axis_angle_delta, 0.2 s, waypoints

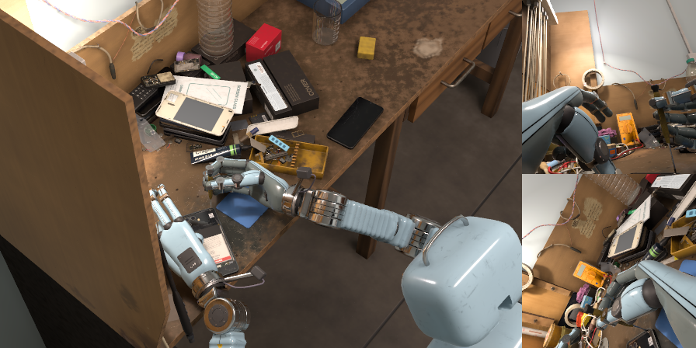R 780 -9 856, 48 87 10, 85 -43 -30, 4, tips 18 76 127, 24 94 124, 7 100 128, -11 108 123, -28 111 106. L 790 80 822, 59 -54 -59, -73 -6 -68, 108, tips 15 -30 126, 25 -155 128, 6 -155 127, -9 -63 72, -21 -61 62. Camera 79 683 2145, 39 -47 -79, -77 -64 0

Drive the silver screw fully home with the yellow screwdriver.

right position: -0.1 0.2 -0.3; rotation: 0.00 0.00 -1.00 12.4; gripper: 0.0; thumb: 0.1 0.7 -0.2; index: -0.1 -0.8 -0.3; middle: 0.1 0.0 0.0; ring: 0.0 0.0 0.0; little: 0.0 -0.1 0.0
left position: 0.1 0.0 -0.1; rotation: 0.32 -0.91 -0.27 0.1; thumb: -0.1 0.2 0.0; ring: 0.0 0.0 0.0; little: 0.1 0.0 0.0
